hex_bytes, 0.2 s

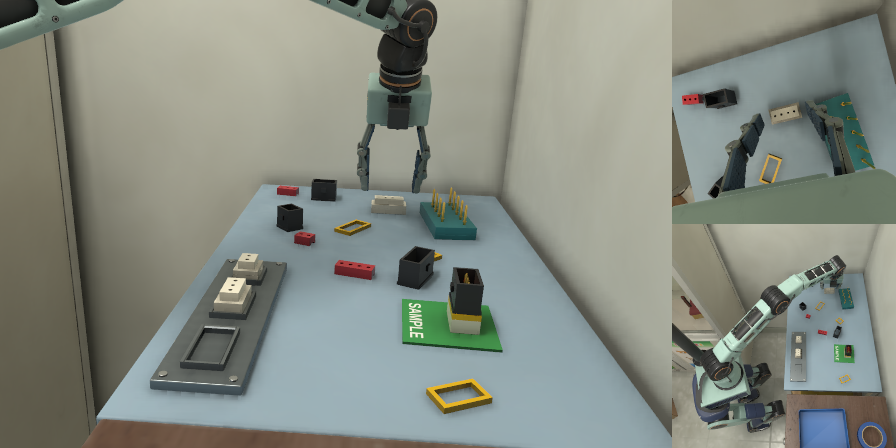R 104 241 971, 2 93 37, 100 0 -6, 75. Base. Camera 301, 1 32 95, 100 -4 0

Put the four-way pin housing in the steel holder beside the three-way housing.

7F280082A800800800757800800800
